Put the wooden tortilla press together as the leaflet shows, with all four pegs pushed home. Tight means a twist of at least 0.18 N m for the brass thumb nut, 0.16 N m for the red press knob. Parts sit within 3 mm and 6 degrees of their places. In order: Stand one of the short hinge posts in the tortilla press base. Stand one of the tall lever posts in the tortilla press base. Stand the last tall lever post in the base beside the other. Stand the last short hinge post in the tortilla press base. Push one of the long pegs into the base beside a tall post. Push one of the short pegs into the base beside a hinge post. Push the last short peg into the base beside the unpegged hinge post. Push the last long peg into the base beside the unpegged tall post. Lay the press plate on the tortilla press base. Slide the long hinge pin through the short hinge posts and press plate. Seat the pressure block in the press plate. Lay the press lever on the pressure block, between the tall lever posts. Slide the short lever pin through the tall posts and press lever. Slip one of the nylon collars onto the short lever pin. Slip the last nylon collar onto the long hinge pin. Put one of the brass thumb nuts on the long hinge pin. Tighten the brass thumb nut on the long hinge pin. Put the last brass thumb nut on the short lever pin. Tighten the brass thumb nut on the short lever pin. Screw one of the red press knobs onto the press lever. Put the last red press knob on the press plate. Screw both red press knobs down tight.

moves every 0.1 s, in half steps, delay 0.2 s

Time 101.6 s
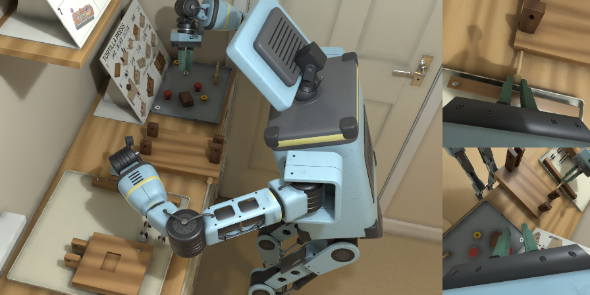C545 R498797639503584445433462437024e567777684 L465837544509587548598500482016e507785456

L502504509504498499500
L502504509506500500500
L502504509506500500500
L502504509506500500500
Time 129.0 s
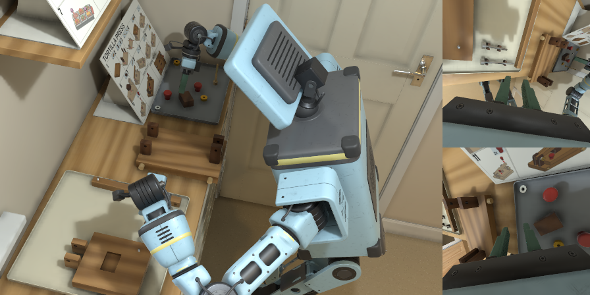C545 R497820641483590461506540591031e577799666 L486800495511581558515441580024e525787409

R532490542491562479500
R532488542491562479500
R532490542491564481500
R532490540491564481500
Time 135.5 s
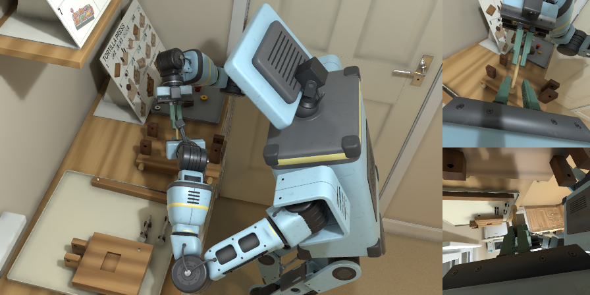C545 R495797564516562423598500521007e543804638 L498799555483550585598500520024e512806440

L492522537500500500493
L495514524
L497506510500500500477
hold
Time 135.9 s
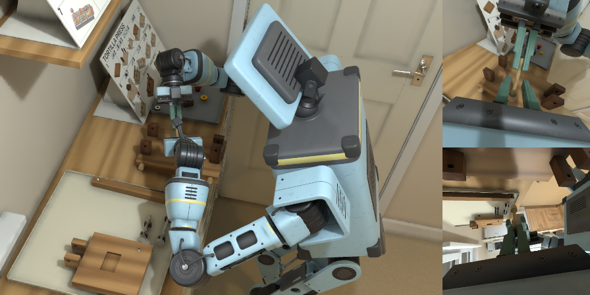C545 R495797565516562423598500521007e543804638 L496804562483550585598500520023e511809446

L499502502
hold
hold
hold
R501500498498500499510
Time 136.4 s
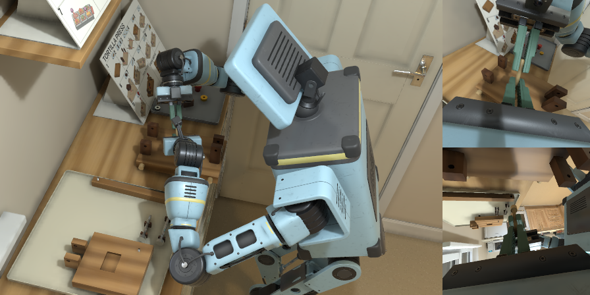C545 R495797565516562423598501521007e543804638 L495805564483550585598500520006e511809447

R501500498498500499506
hold
hold
R498494508500500500512
R496484520
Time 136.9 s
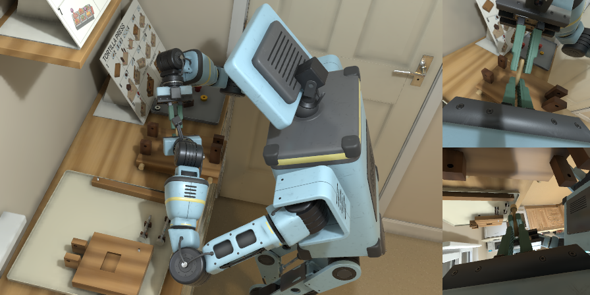C545 R495797564516562423598501521013e543805638 L495805564483550585598500520006e511809447

R501480527498496514503 L500498500501494490500
R509484526495486538500 L500498500505484474500
R517492519495480555500 L500500500510476457500
R523502507496478559500 L500500500512468443500
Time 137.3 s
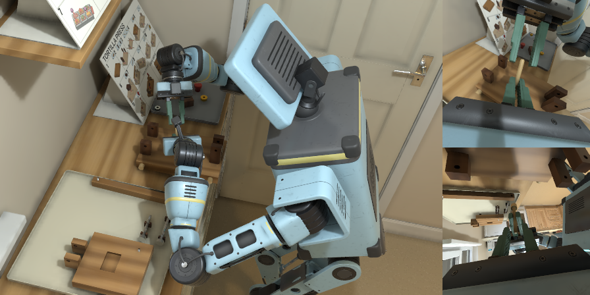C545 R495794568514562423597505522025e544803640 L495805564483550585598497522006e511810448

R523508500498476560503 L502500501512462437500
R523508498500476560500 L502500501512460435500
R525508499503478561500 L500498500514460435500
R525508499505478562500e538528513 L500498500512460435500e515526521
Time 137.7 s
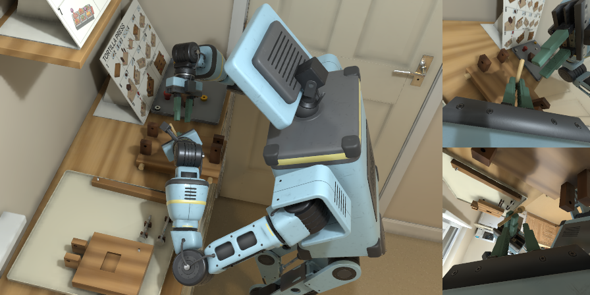C545 R499794570499563422581546536028e551807645 L495805564484550585581457541006e514815451

R525508499508476560503e537528510 L502500501513460433500
R525508499510478559500 L502500501513460433500
R525508499512478560500 L500500500513464441500
R525506501514478560500 L500498500509470453500
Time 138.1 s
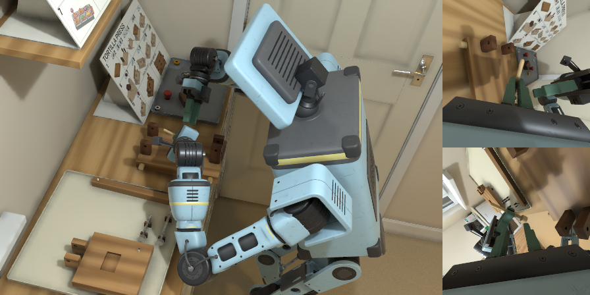C545 R505795570483562423544575550031e559813648 L496804564483550585534422553006e517822456

R521506500516482554500 L502500501507480467500
R517506499515486544500
R513504499511490528503
L500500500500500500500
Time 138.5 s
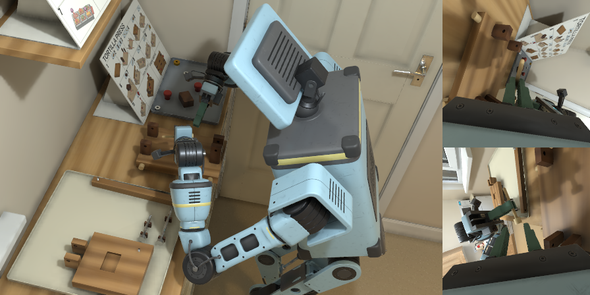C545 R510797570467559426500578562031e568816652 L496804564483550585491414549006e521827461

hold
hold
hold
hold
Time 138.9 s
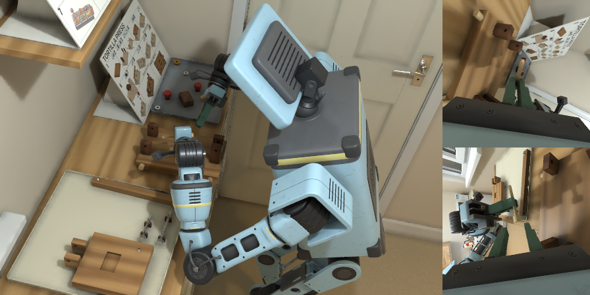C545 R512797570463558427487575565034e570817653 L496804564483550585490413549006e521827461

R494512490500498500500
R487522482499496502500
R484526475
R485524473500498500493
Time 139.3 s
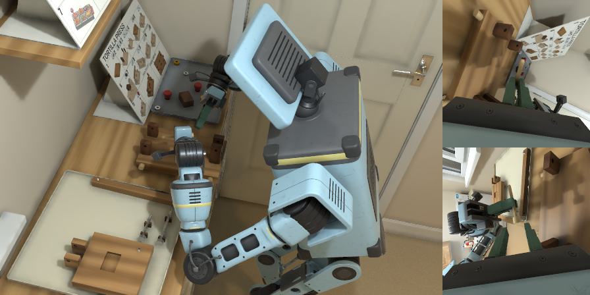C545 R511799568464558427487575565034e570817652 L496804564483550585490413549006e521827461

R491516481
R496508493500500500472
R499502498
R499502498
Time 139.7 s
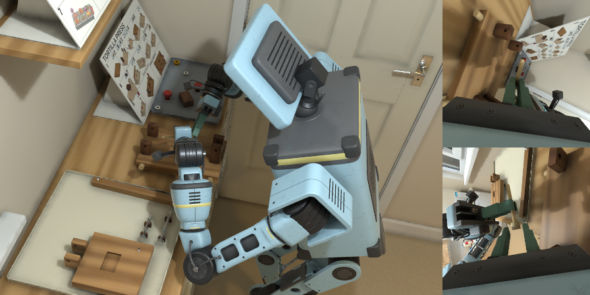C545 R508803564465558426486575565021e568820648 L496804564483550585490413549006e521827461

hold
hold
hold
L501498502500500500510
L501498502500500500506
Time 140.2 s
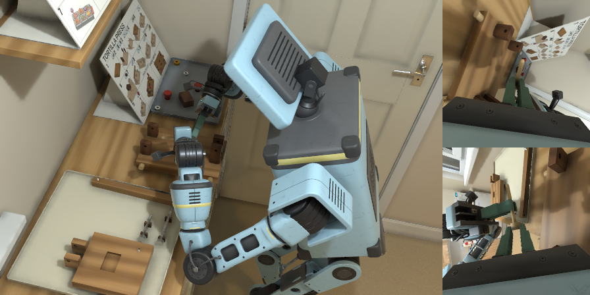C545 R508804563465558426486575565016e568821648 L496804563483550585490414549006e521827461

L500500500
hold
L502496492501500498512
L503490482
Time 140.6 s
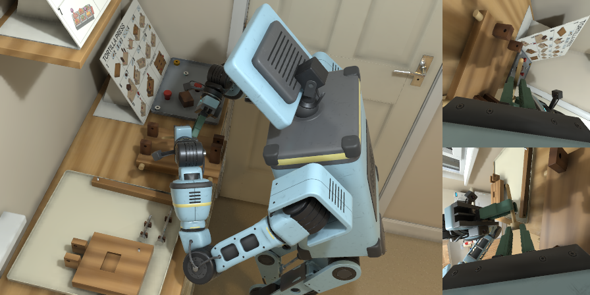C545 R508804563465557426486575565016e568821648 L496804564483550585490414549012e521827461

L504482457
L504474426
R507506512507494504500 L502474405497502503500
R519516537517484513500 L497482393494506507500
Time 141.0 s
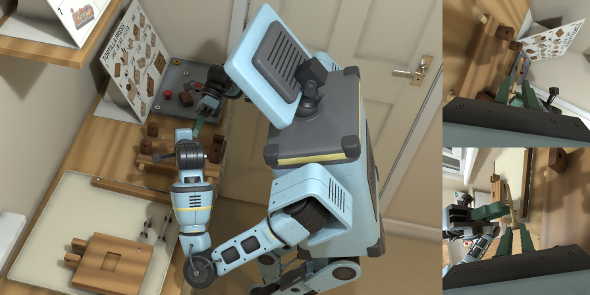C545 R508804563465557426486575565016e568821648 L496801557483550585490413549024e521826458

R534526564525470522500 L496492389490514514500
R544534585532460528500e572472556 L497504387481524522500
R549538597535454531500e582466555 L497514385475534528500
R551540600535450529500 L498518383473538530500
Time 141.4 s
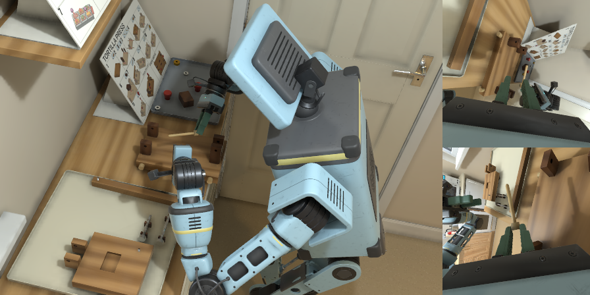C545 R513808574469564430466562571016e574818654 L496798533485554583500416555024e524822438

R551542600536446527500 L498520383473542530500
R550542602534444526500 L498520383475544530500
R550542602530444525500e582448532 L498520383475546530500
R550542602529442523500e576450524 L498518383475546528500
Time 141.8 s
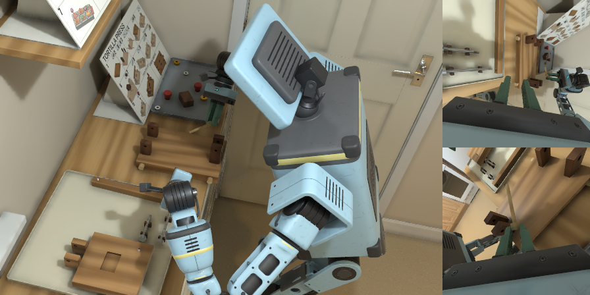C545 R524817596479576438428531562016e593809666 L496802507494567574536432564024e531813418

R548548595528444520500e567464513 L497516393481544524500
R541558582522450517500e556486501 L498514412484538518500
R531564561516464511500 L498510441488526511500
R515558533509482505500 L499504475
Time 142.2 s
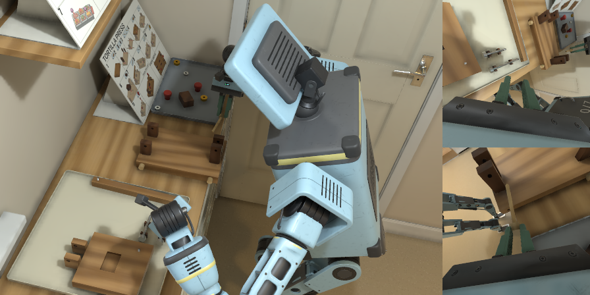C545 R535827616489584448405506530016e610799671 L495806483502577564568452556024e541805405

R505542512504494501500 L499502496498502501500
L500502500
R500504500
hold
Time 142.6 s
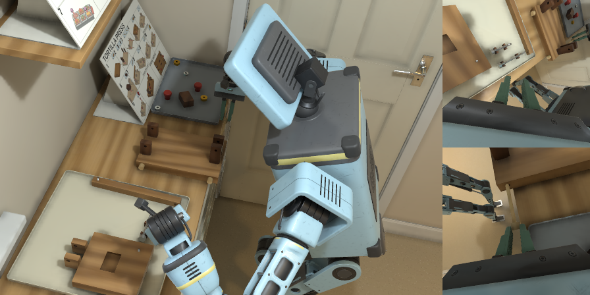C545 R538837623492587451402501518016e616800669 L495807478504580560574457552024e543803402

hold
R500502500
R501508498
R501512498
R499510498
R499510498
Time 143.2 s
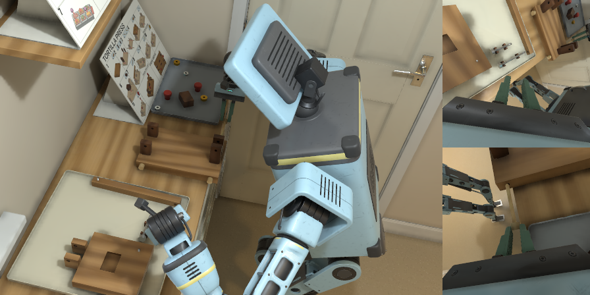C545 R538838623492587451402501518016e616801669 L495807478504580560574457552024e543803402

R501512498502502501500
R499508496
R498502493
R498500491
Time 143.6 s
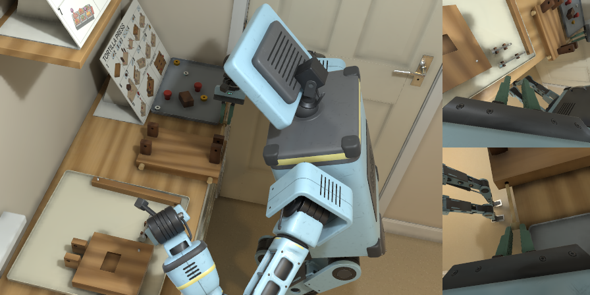C545 R538841622492587452402501519016e617802669 L495807478504580560574457552024e543803402

R498500491
R498500491
R497500489
R497500489
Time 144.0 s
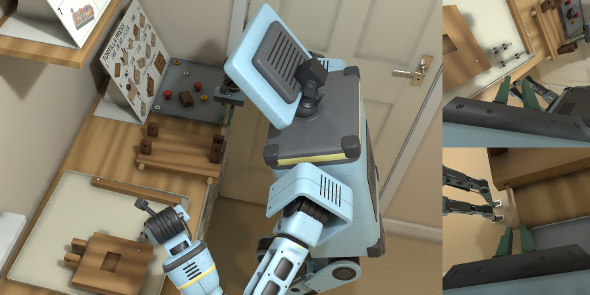C545 R538841620491587452402501519016e616802669 L495807478504580560574457552024e543803402

R498500491
R500500494
hold
hold
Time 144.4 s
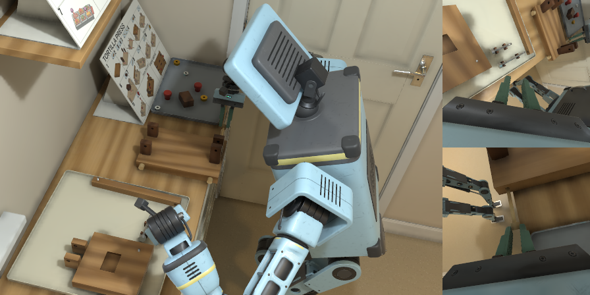C545 R537841618492587452402501519016e615803668 L495807478504580560574457552024e543803402

R497498489
R494498477498498501500
R494500471
R495500467
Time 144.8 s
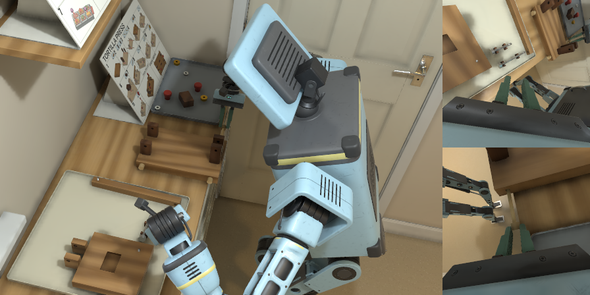C545 R537841617491587452402501519016e614803668 L495807478504580560574457552024e543803402

R493500467
R493500467
R493498467
R493498465
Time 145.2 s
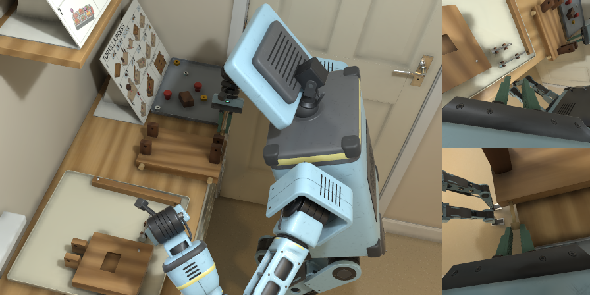C545 R536841610491587451402500518016e610807667 L495807478504580560574457552024e543803402

R494500469
R495500474
R495500480
R498500485
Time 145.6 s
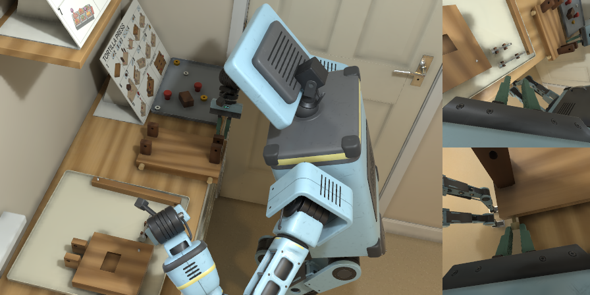C545 R534841603491587451402500518016e605811665 L495807478504580560574457552024e543803402

R498500493
hold
hold
R500500500500500500500
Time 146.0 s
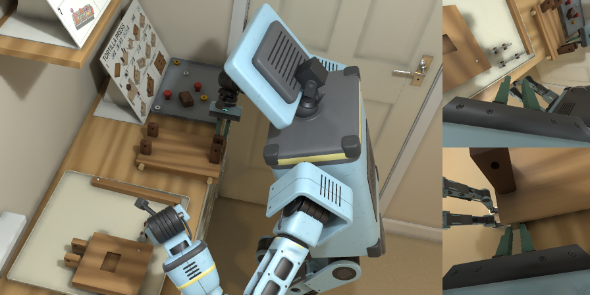C545 R534841600492587451402501518016e603813664 L495807478504580560574457552024e543803402

hold
hold
R499500498
R500500500
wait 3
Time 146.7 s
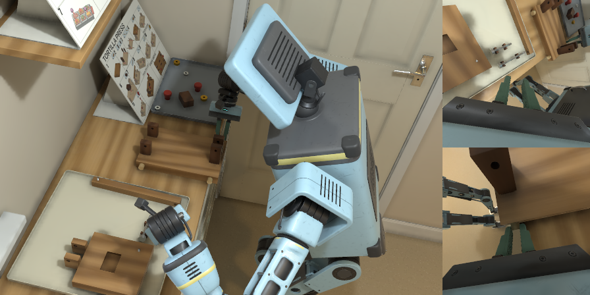C545 R534841600492587451402501518016e603813664 L495807478504580560574457552024e543803402

R500500500500500500504
hold
R500500500500500500514
R500498500
R498494499
R499474504
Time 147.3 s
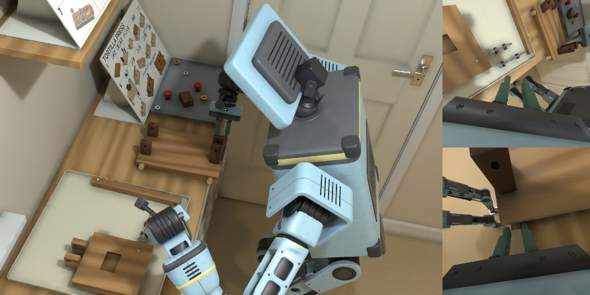C545 R534841600492587451402501518030e603813664 L495807478504580560574457552024e543803402

R502444513
R491424518500504500500
R471418515500508500500
R448420508500510500500
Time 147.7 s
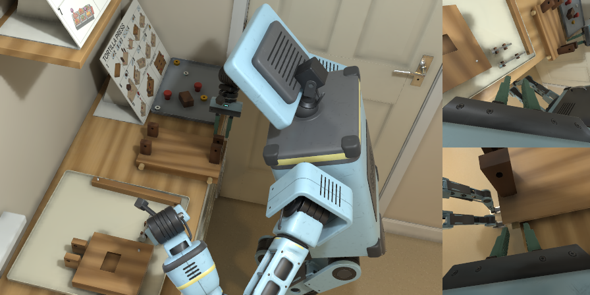C545 R534834601492587451402500518031e602810665 L495807478504580560574457552024e543803402

R429422503498514499500
R419424500498516501500
R419424500499516502500e412464489
R427432502499514502500e427456494
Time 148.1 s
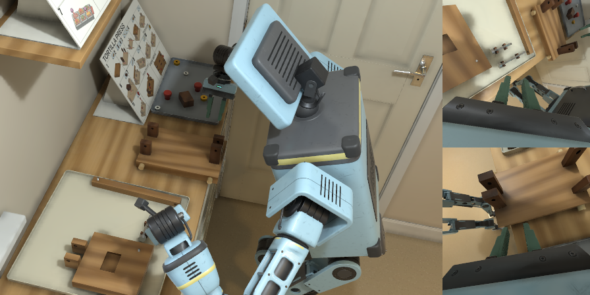C545 R523816603488587452403501526031e587807665 L495807478504580560574457552024e543803402

R441444502499512502500e447456497
R463466500499508502500e471466500
R485484500
hold
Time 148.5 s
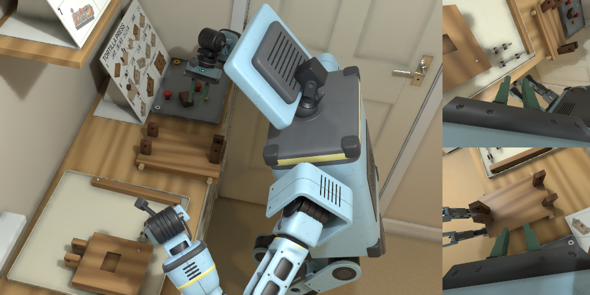C545 R508802604482586453407500536031e570799663 L495807478504580560574457552024e543803402

hold
hold
B499497500
B496491501
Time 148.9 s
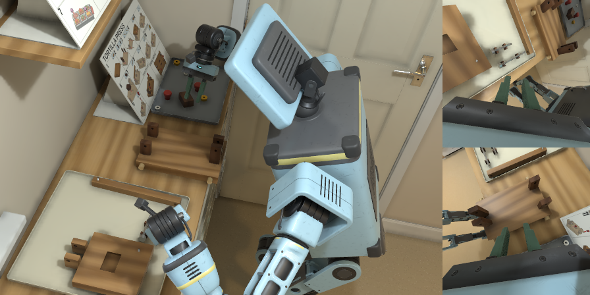C545 R506800604481586453407500537031e569797663 L495807478504580560574457552024e543803402

B492483501
B488476501
B487472501
B487473501
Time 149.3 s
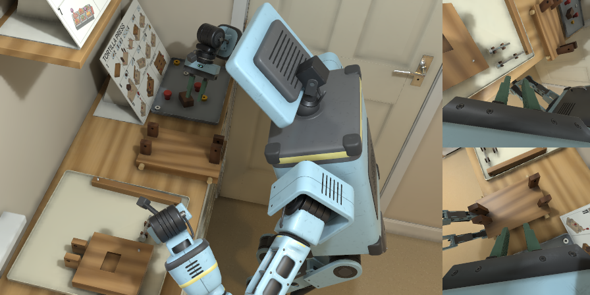C545 R507800605481586453407500537031e571797667 L496807480504580560574457552024e546803406

B489477501
B493484501
B497493501
hold
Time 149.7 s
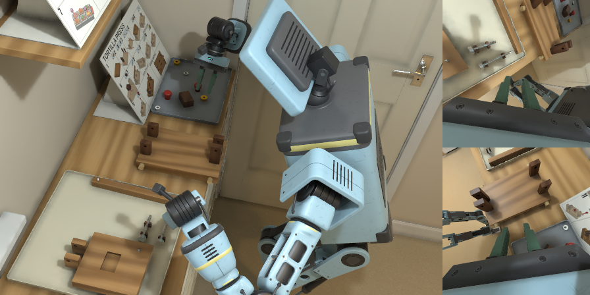C545 R516800618481586453407500537031e579797677 L506806492503580560574457552024e554803416

hold
hold
hold
hold
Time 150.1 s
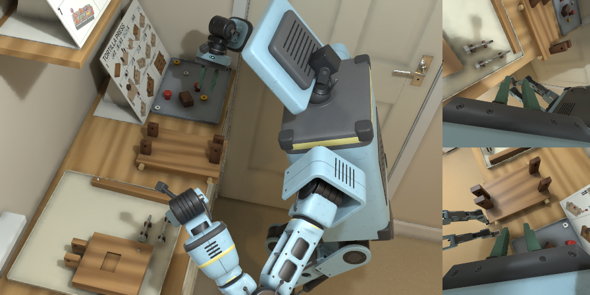C545 R516800618481586453407500537031e579797679 L506807493503580560574457553024e555803417

hold
hold
R496498507496514491500 L474506490492510506506
R493498519491530481500 L445514480485520515515
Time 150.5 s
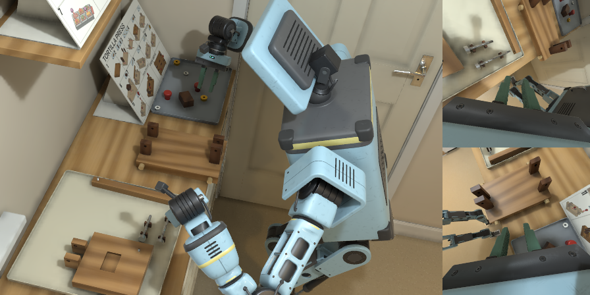C545 R516800618481586453407500537031e579797679 L506807493503580560574457553024e555803417

R488498528487542471500 L421520471478528519500e451474519
R485498529487550465500 L407524463473534521510e445456518
R485496531488554461500 L399522459471536521500e443456525
R485496531488554461500e500480506 L397524458471538521510e443458534
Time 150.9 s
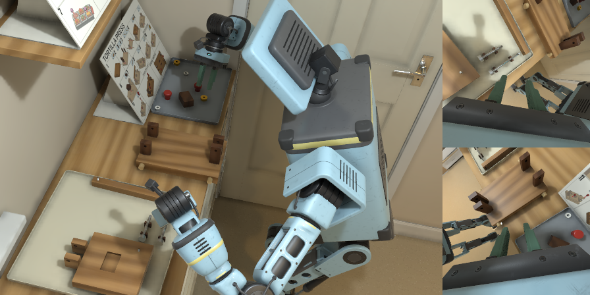C545 R515799622483586452417514554031e580796679 L496810489504586551584469545039e548800421

R484496533488554461500e500478506 L397524460472540519500e443458538
R486496534488554461500 L397524458470540517509e441462546
R487496532490554462500e498478506 L397524458469542514500e440468556
R485496531492552462500e500470508 L399524461470542512508
